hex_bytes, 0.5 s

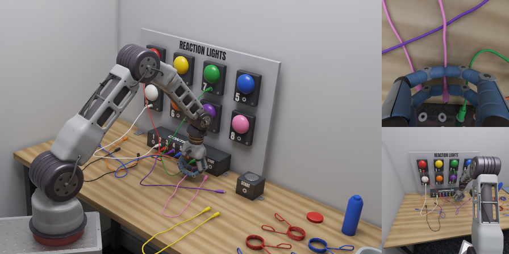R 63 874 1582, -6 100 5, -88 -8 47, 0, tips 18 -6 129, 18 6 129, -18 11 128, -18 -11 128. Base. Camera 893, 3 39 92, 100 -8 0

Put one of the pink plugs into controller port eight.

73B85E7F85D879FA13FFF7FF80E803800800800800800800800800800800800800
